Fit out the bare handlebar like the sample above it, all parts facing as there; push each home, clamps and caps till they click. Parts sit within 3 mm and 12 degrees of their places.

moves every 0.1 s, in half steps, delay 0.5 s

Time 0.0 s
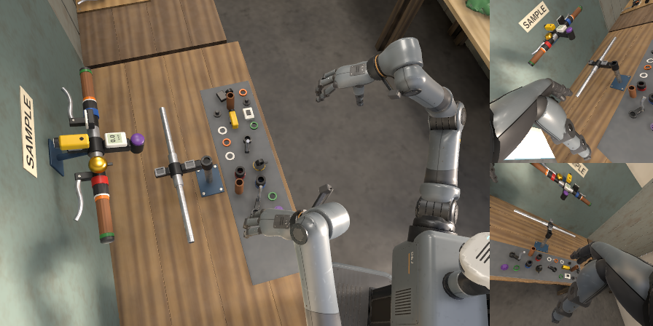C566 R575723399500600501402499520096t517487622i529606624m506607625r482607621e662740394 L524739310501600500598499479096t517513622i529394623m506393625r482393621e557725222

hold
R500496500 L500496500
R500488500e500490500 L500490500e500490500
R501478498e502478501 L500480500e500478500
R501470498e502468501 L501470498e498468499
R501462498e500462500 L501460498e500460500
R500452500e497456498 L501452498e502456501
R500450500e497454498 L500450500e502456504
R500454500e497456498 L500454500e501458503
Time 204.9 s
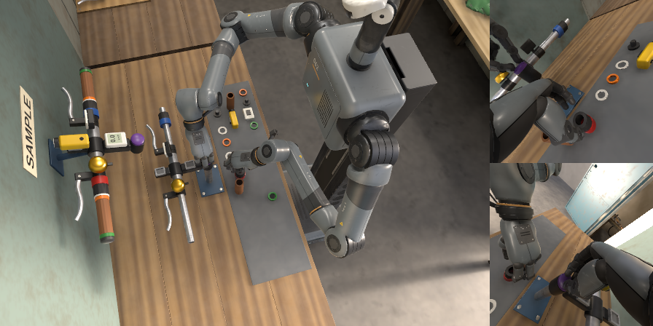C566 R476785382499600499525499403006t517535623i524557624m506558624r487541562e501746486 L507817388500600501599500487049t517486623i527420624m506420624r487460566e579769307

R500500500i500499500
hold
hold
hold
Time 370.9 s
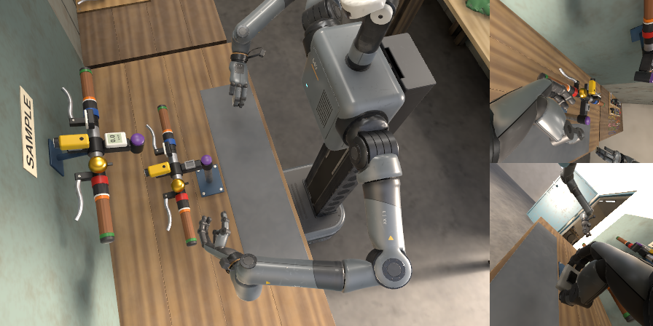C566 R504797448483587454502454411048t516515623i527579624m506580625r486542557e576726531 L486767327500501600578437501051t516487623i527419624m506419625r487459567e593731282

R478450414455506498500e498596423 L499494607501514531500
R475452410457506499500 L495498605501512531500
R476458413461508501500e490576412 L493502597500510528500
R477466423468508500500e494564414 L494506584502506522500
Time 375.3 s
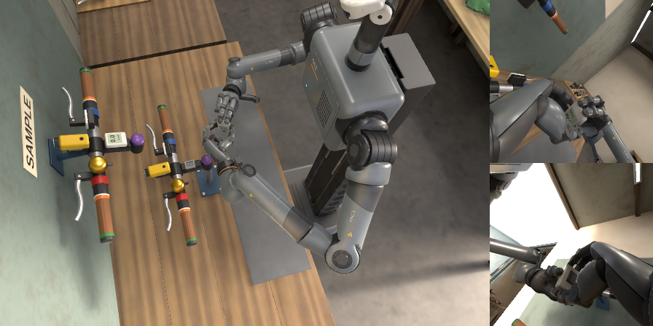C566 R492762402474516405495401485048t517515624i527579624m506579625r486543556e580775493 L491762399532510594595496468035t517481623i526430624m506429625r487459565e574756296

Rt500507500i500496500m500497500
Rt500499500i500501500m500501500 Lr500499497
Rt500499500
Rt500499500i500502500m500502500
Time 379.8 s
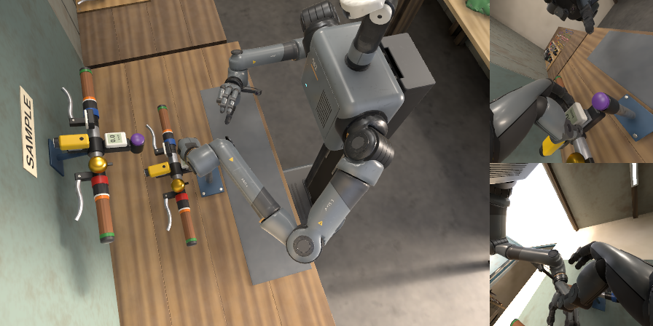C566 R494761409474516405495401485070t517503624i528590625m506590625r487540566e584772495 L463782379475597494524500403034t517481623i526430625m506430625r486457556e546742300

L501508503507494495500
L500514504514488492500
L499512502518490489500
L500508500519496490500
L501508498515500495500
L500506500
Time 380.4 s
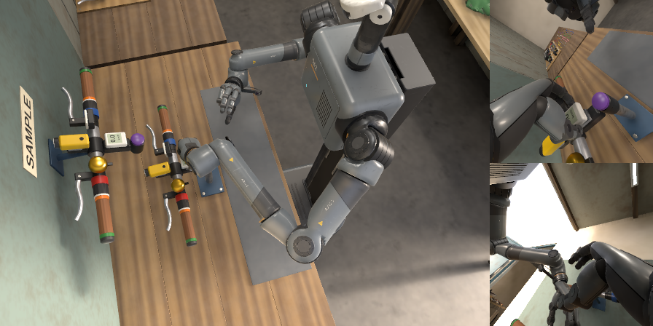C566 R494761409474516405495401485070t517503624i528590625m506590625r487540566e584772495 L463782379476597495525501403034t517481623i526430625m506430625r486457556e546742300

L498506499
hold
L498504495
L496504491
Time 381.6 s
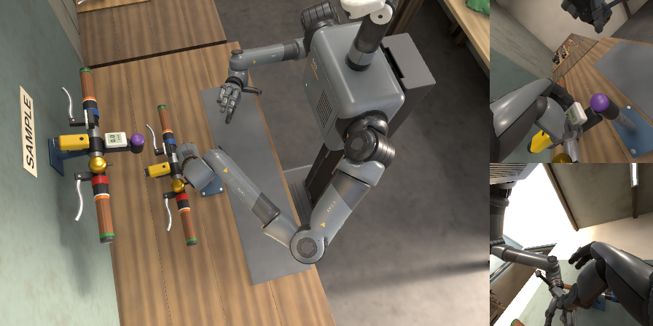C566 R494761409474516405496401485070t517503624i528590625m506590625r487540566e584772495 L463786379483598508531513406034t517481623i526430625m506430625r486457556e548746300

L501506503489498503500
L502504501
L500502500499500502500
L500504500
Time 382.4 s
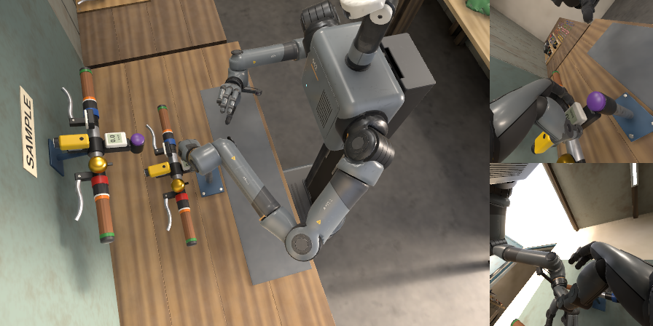C566 R494761409474516405496401485070t517503624i528590625m506590625r487540566e584772495 L463787380477597490531498405034t516481623i526430625m506430625r486457556e546745301

hold
hold
Lt502478495i499511497m500511496
Lt501490499i500505499m500505499
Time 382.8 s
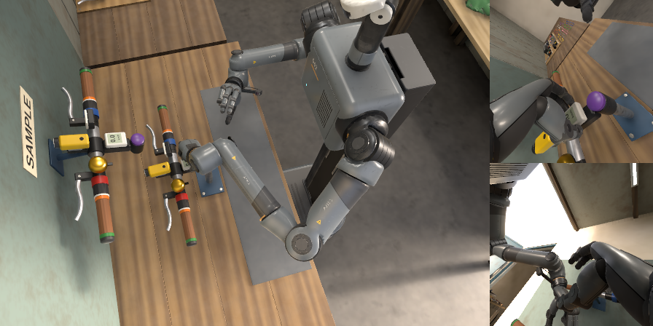C566 R494761409474516405496401485070t517503624i528590625m506590625r487540566e584772495 L463787380476597490531497405034t516481623i526430625m506430625r486457556e546745301

Lt500501500i500499500m500499500
Lt500501500
Lt500501500i500498500m500498500
Lt500501500i500498500m500498500
Lt500504500i500495500m500495500
Lt501503500i500495500m500495500r500501505
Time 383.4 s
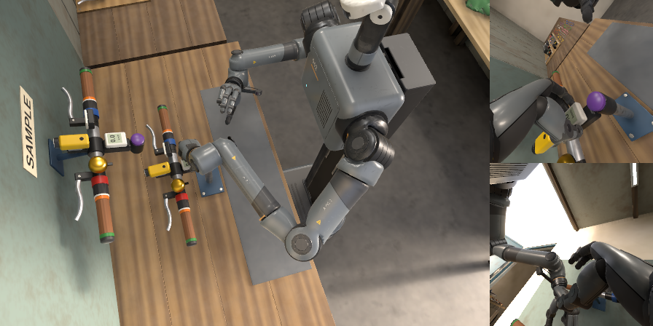C566 R494761409474516405496401485070t517503624i528590625m506590625r487540566e584772495 L463787380476597490531497405035t516482624i526430625m506430625r486457556e546745301

Lt501501500
Lt501498500r500501505
Lt500498500i500499500r500501505
L498492499r500501505
L499484497t500498500i500502500m500503500r500501504
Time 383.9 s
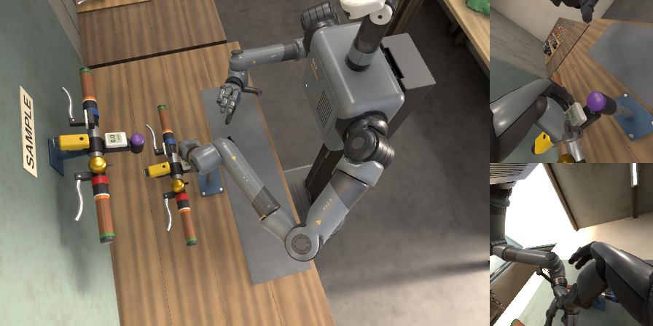C566 R494761409474516405496401485070t517503624i528590625m506590625r487540566e584772495 L463787380476597490531497405041t516484624i526427625m506426625r486457556e546745301

L498478496503500495500t500492500i499507500m500508500
L496478495504500489500t500488500i499512500m500513500r500500501
L496484495509500480500t500488500i499512500m500513500
L495494497513500473500t500489500i500504500m500512499
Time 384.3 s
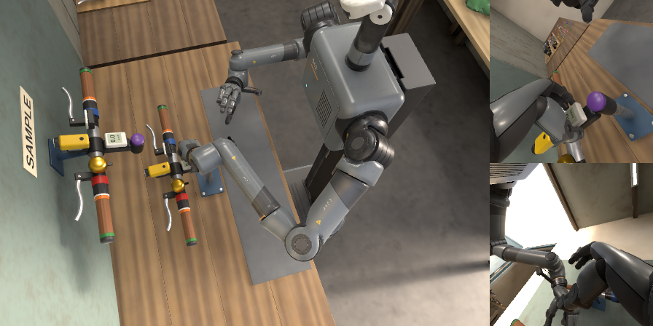C566 R494761409474516405496401485070t517503624i528590625m506590625r487540566e584772495 L463787380476597490531497405045t517485624i526423625m506423625r487459562e546745301

L495500497511500472500t500494500i500502500m500503499
L498500496508500477500t501496498i500503499m500505497r500500499
L500500496505498487500t501497498m500505497r500500497
L503500495t501497498i500504499
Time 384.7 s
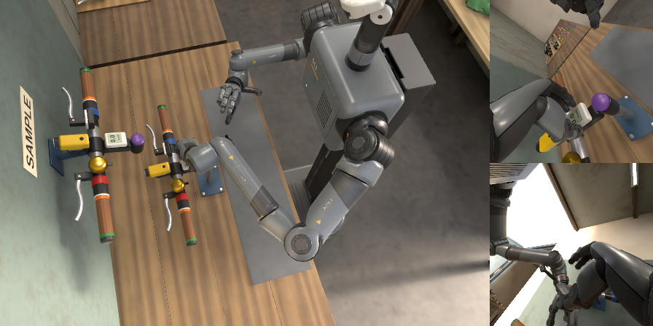C566 R494761409474516405496401485070t517503624i528590625m506590625r487540566e584772495 L463783379480598491531498405033t517478624i526428625m506430625r487460566e544743301

L503504495t500497499m500506497r500500497
L500510496500500500500t500497499i500502499m500507497r500500497
L500516496t500497499i500502499
L501524494t500497499i500502499m500508497r500499498
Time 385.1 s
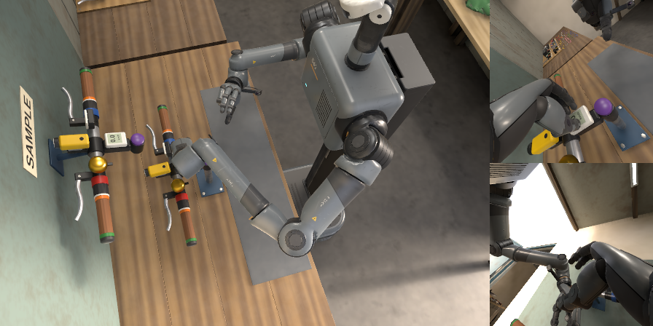C566 R494761409474516405495401485070t517503624i528590625m506590625r487540566e584772495 L462782379499600500530500405018t517468623i525434625m506434626r487460566e540741304

L502530492t500497499
L502538492t500496499i500502500m500508497r500499499
L502540492t500495499i500503500m500509497r500500499
L501540494t501494498i500503499r500500498
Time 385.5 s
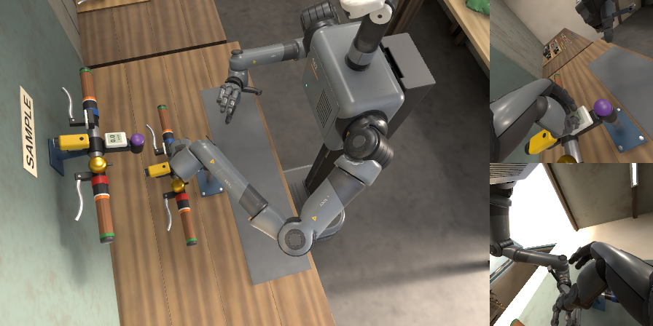C566 R494761409474516405495401485070t517503624i528590625m506590625r487540566e584772495 L462783379500600501531501405012t518465621i525438624m506434625r487460563e540741304

Lt501493498i500504499m500510496
L502536492t501492497
L503526490t500497499i500500501m500506497r500500501
L502510488t499510503i501493502m500498500r500501504
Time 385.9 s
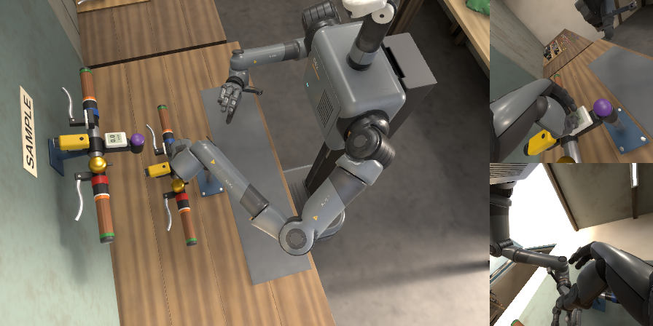C566 R495761409474515405496401485070t517503624i528590625m506590625r487540566e584772495 L462783380499600502531502405011t518464621i525439623m506434624r487459561e540742304

L503500486t498520505i501486503m500490501r500502507
L504494489t499520504i501486503m500490501r500500506
L503492495t499517503i501487502m500492501r500500504
Lt500509501i500495501m500497501
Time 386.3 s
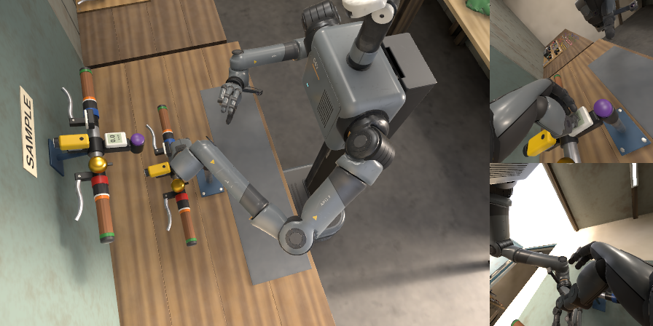C566 R495761409474515405496401485070t517503624i528590625m506590625r487540566e584772495 L462784380499600503531503405004t518460619i525441622m506437624r487459559e540742305

Lt500502500i500499500
Lm500501500
Li500502500
hold
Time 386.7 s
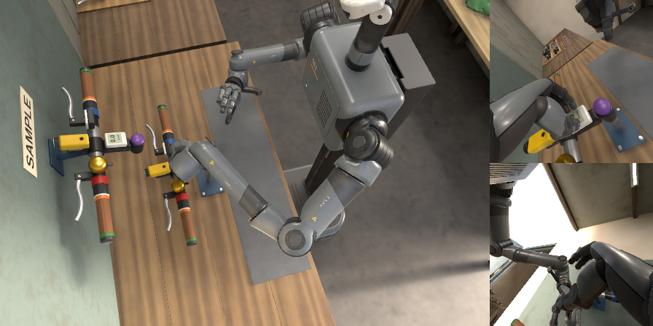C566 R494761408474516405496401485070t517503624i528590625m506590625r487540566e584772495 L463783379501600501531501405026t517473623i526431624m506429624r487460565e540742304

R500500500 L500500500
L500498500
L500492500
L502482501
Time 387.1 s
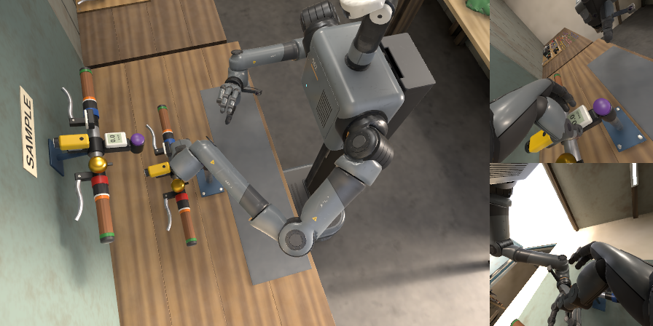C566 R494761409474516405496401485070t517503624i528590625m506590625r487540566e584772495 L463782379501600501531501405038t517480624i526426625m506426625r487460566e540741304

L504474500501500498500t500501500i500498499m500499499
L511464501t500506500i501493499m500493499
L519456504t500512500i501487500m500488500
L525458505t500515500i501485500m500485500
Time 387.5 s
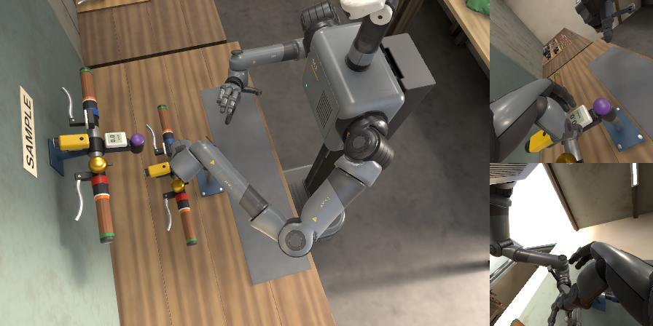C566 R494761409474516405496401485070t517503624i528590625m506590625r487540566e584772495 L463782379501600501531501405037t517480624i526427625m506427625r487460566e540741304

L527464506
L520474505
L513484505
L508494502t500501500
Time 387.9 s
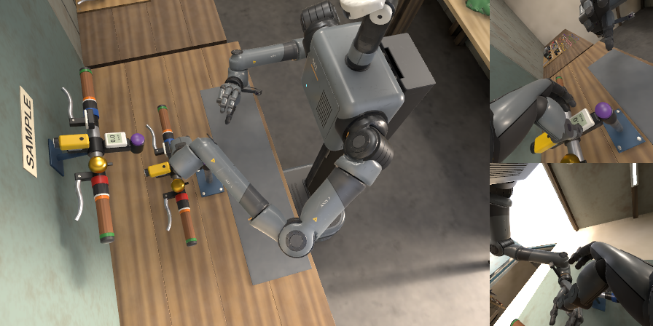C566 R494761409474516405495401485070t517503624i528590625m506590625r487540566e584772495 L464777379501600501531501405039t517481624i526425624m506425624r487460566e540740303

hold
L500500500
hold
hold
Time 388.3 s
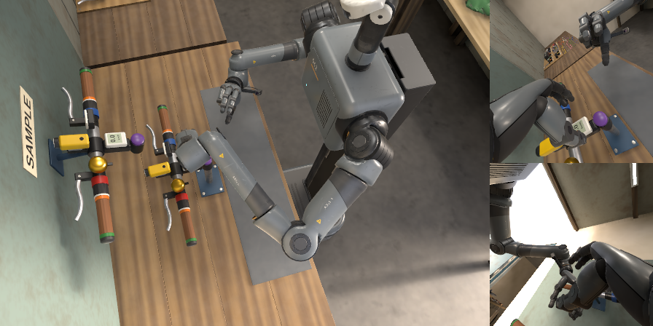C566 R494761409474516405496401485070t517503624i528590625m506590625r487540566e584772495 L469768380501600501531501405068t517495624i527411624m506411624r487460566e541737300

hold
hold
hold
hold
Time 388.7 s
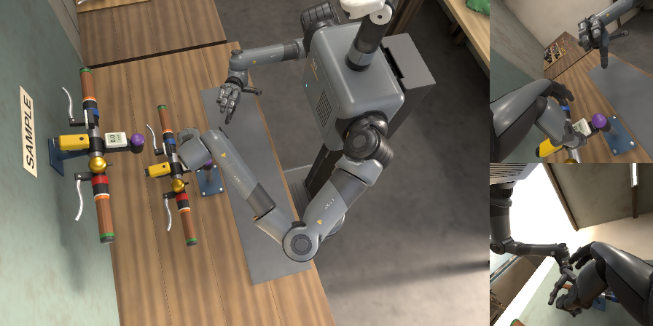C566 R494761409474516405496401485070t517503624i528590625m506590625r487540566e584772495 L470768380501600501531501405069t517496624i527411624m506410624r487460566e541737300

hold
hold
hold
hold
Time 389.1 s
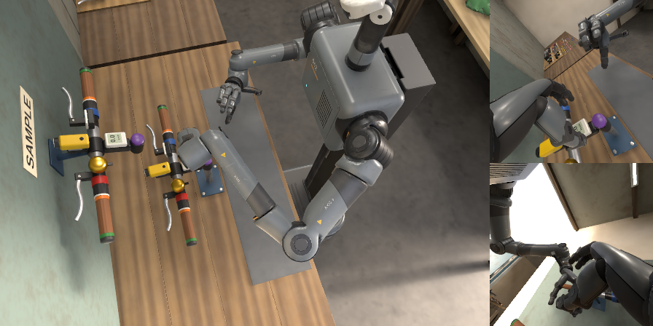C566 R494761409474516405496401485070t517503624i528590625m506590625r487540566e584772495 L470768380501600501531501405069t517496624i527411624m506410624r487460566e541737300

hold
hold
hold
hold
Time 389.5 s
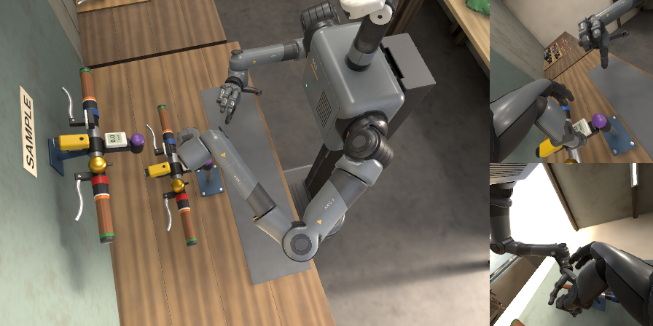C566 R494761409474516405495401485070t517503624i528590625m506590625r487540566e584772495 L470768380501600501531501405069t517496624i527411624m506410624r487460566e541737300

done
